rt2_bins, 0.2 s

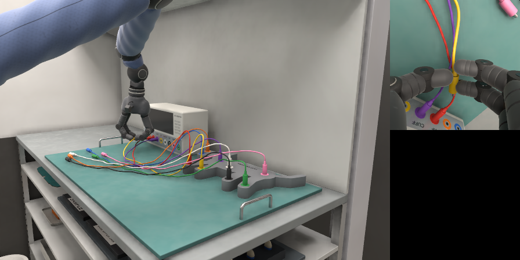R 788 -56 953, 3 16 -99, -39 91 14, 1, tips 0 -14 158, 15 8 160, -15 12 160. Base. Camera -11 -1005 1230, 76 61 -19, 63 -78 0

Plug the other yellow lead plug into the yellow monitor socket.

0 142 116 125 135 133 81 255 128 128 128 128 128 128 128 128 128 128 128 128
